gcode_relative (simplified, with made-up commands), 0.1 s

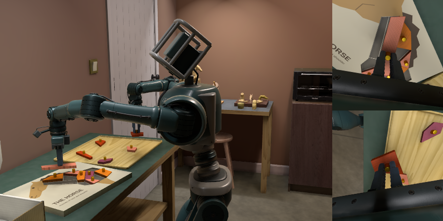R 303 -265 160, 0 -1 -100, 99 15 0, 12. L 570 71 107, 0 0 -100, 29 -96 0, 12. Base. Camera -27 1501 616, 10 -98 -20, -100 -10 -2

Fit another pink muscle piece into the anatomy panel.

T1 G91 G1 X0.0 Y0.0 Z0.0 A0.0 B0.0 C0.0 S0.0
T2 G91 G1 X-0.1 Y0.0 Z-7.2 A0.0 B0.0 C0.0 S0.4
